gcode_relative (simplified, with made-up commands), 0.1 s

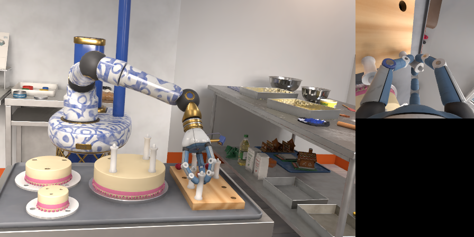R 620 426 88, 58 18 -79, 80 -29 52, 13, tips 0 -11 147, 10 4 147, -19 11 147. Base. Camera 1620 207 480, -97 12 -21, 11 99 9

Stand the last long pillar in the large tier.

G91 G1 X0.0 Y0.0 Z0.0 A0.0 B0.0 C0.0 S0.0
